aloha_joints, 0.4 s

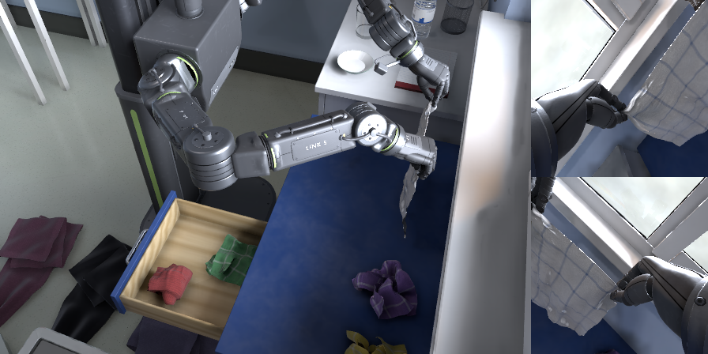R joints 110 49 -104 87 83 -43 33, 660 -206 373, 21 16 -96, 94 23 24, 0, tips 13 34 105, 15 42 105, 5 40 107, -11 38 103, -23 40 91. L joints 114 16 -110 80 68 -55 61, 661 7 373, 25 4 -97, -94 24 -24, 0, tips 13 -37 104, 21 -42 106, 2 -38 106, -10 -38 102, -23 -40 92. Torso joints 565. Base. Camera 606 -992 1217, -23 60 -77, 95 32 -3
[1.994, 0.283, -1.913, 1.400, 1.190, -0.954, 1.072, 0.00, 0.013, -0.037, 0.104, 0.021, -0.042, 0.106, 0.002, -0.038, 0.106, -0.010, -0.038, 0.102, -0.023, -0.040, 0.092, 1.922, 0.847, -1.816, 1.525, 1.447, -0.759, 0.579, 0.00, 0.013, 0.034, 0.105, 0.015, 0.042, 0.105, 0.005, 0.040, 0.107, -0.011, 0.038, 0.103, -0.023, 0.040, 0.091, 0.565, 0.000, 0.000, 0.000]

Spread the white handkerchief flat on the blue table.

[1.993, 0.283, -1.913, 1.400, 1.191, -0.955, 1.071, 0.00, 0.015, -0.056, 0.094, 0.016, -0.030, 0.101, 0.004, -0.032, 0.102, -0.010, -0.039, 0.102, -0.023, -0.041, 0.092, 1.922, 0.847, -1.816, 1.524, 1.447, -0.758, 0.578, 0.00, 0.015, 0.056, 0.095, 0.017, 0.030, 0.101, 0.004, 0.032, 0.102, -0.011, 0.039, 0.102, -0.023, 0.040, 0.091, 0.565, 0.000, 0.000, 0.000]
